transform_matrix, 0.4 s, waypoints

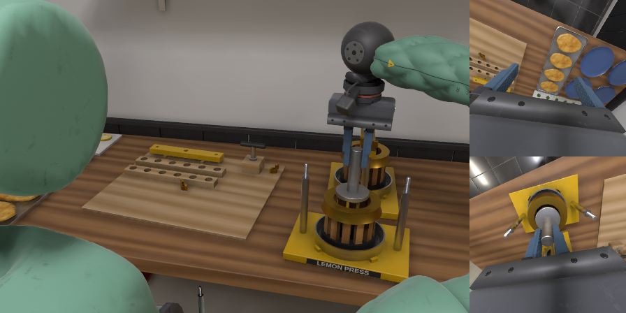R 631 -353 204, 0 0 -100, 20 98 0, 21. L 697 376 317, 0 0 -100, 0 100 0, 110. Camera -158 -247 582, 89 14 -43, 15 -99 -2
right matrix: -0.979 0.205 0.000 0.631 0.205 0.979 0.002 -0.353 0.001 0.002 -1.000 0.204; gripper: 0.021
left matrix: -1.000 0.001 -0.002 0.697 0.001 1.000 0.000 0.376 0.002 0.000 -1.000 0.317; gripper: 0.110

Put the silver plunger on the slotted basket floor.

right matrix: -0.979 0.205 -0.001 0.631 0.205 0.979 0.003 -0.354 0.002 0.002 -1.000 0.153; gripper: 0.000
left matrix: -1.000 0.001 -0.001 0.697 0.001 1.000 0.000 0.375 0.001 0.000 -1.000 0.317
